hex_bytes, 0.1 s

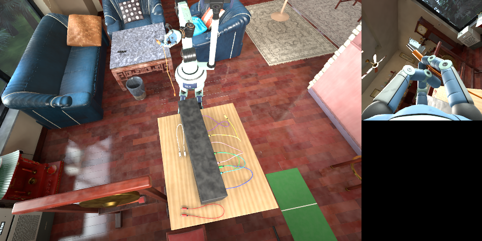R -180 618 953, -71 -16 -69, -12 99 -11, 14, tips 0 28 102, 7 4 146, -7 5 146. Base. Camera 1254, -8 86 51, 100 9 0

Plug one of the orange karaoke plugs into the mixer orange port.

800800800800800800E018008008008008008008008008007C88E57EC
